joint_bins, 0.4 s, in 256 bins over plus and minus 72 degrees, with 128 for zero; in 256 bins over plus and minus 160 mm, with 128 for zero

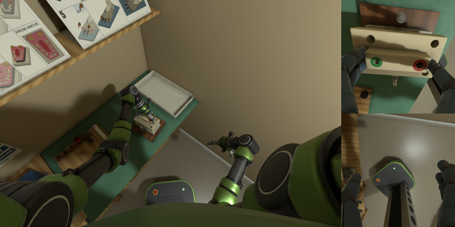R joints 40 -20 112 40 -93 83, 326 -332 107, 6 -4 -100, -54 -84 0, 126, tips 0 -75 146, 12 74 147, -12 74 147. L joints -5 25 63 36 -108 64, 572 117 128, -1 0 -100, -59 -81 1, 100, tips 0 58 146, 12 -59 147, -12 -59 147. Torso joints 821. Base. Camera 102 -6 970, 50 -5 -86, -9 -100 0

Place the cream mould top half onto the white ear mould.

128 128 128 128 128 128 255 128 128 128 128 128 128 128 128 128 128 128 125 127 131 126 171 128 128 128 128 128 128 128 128 128 128 128 128 128
